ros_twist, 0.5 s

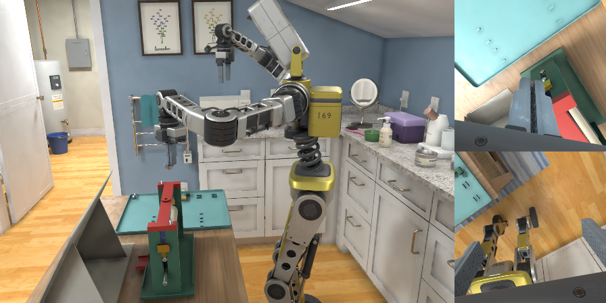R 380 -238 482, 0 0 -100, 0 -100 0, 110. L 424 303 260, 0 0 -100, -88 48 0, 3. Base. Camera -62 1388 635, 25 -93 -28, -97 -25 -2

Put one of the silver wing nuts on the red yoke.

right_twist: {linear: {x: 0.000, y: 0.000, z: 0.000}, angular: {x: 0.00, y: 0.00, z: 0.00}}
right_gripper: {position: 0.110}
left_twist: {linear: {x: -0.002, y: 0.126, z: -0.004}, angular: {x: 0.00, y: -0.01, z: 0.29}}
left_gripper: {position: 0.000}
cmd_vel: {linear: {x: 0.000, y: 0.000}, angular: {z: 0.000}}
